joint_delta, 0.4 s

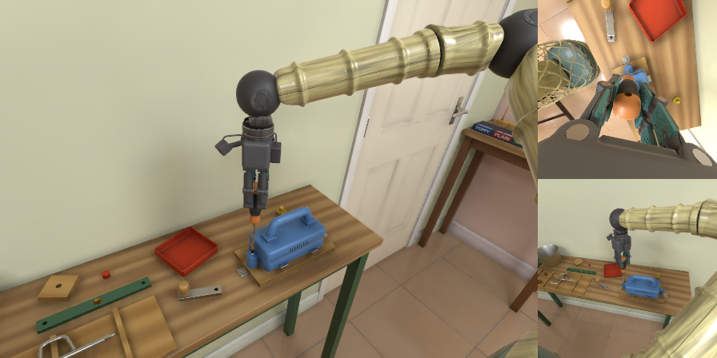R joints 131 41 55 113 -63 -75 10, 656 -156 1099, -3 -1 -100, 76 -65 -2, 32. Torso joints 645. Base. Camera 191 196 1514, 65 -54 -53, -60 -80 7

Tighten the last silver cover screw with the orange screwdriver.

R545477435503534557918491 B500500500
